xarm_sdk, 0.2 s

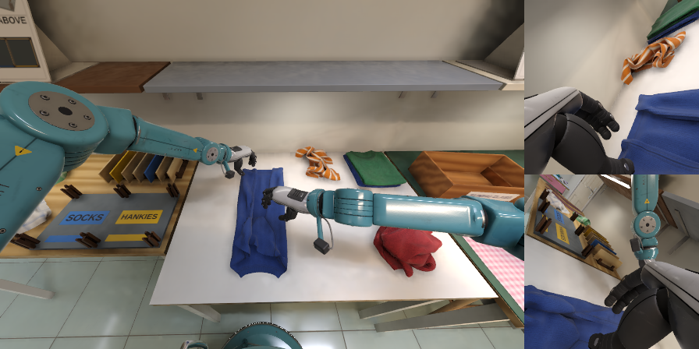R 435 -42 902, 20 27 -94, 57 75 34, 40, tips 15 19 124, 21 74 125, 4 74 125. L 651 48 868, 17 -15 -97, -74 63 -23, 39, tips 15 -20 124, 21 -74 126, 4 -74 125. Base. Head -1 46. Camera 158 -1 1339, 70 -1 -72, -2 -100 0
right.set_servo_cartesian([434.9, -41.9, 901.7, 160.2, -0.2, 142.7])
right.set_gripper_position(354)
right.move_thumb(15.0, 19.3, 124.3)
right.move_index(20.7, 74.5, 125.0)
right.move_middle(4.2, 74.3, 125.2)
left.set_servo_cartesian([650.9, 48.0, 867.7, -166.8, -0.2, -130.3])
left.set_gripper_position(346)
left.move_thumb(14.9, -20.0, 124.2)
left.move_index(21.4, -74.2, 125.6)
left.move_middle(4.2, -74.0, 125.5)
base.move(0.0, 0.0, 0.0)
head.move(-1.0, 45.9)

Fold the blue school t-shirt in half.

right.set_servo_cartesian([474.7, -54.8, 900.4, 163.4, -0.1, 134.7])
right.set_gripper_position(355)
right.move_thumb(15.1, 19.2, 124.2)
right.move_index(20.6, 74.5, 125.0)
right.move_middle(4.2, 74.3, 125.1)
left.set_servo_cartesian([661.4, 49.9, 866.7, -165.8, 0.0, -126.3])
left.set_gripper_position(347)
left.move_thumb(15.1, -19.9, 124.2)
left.move_index(21.4, -74.3, 125.5)
left.move_middle(4.3, -74.0, 125.4)
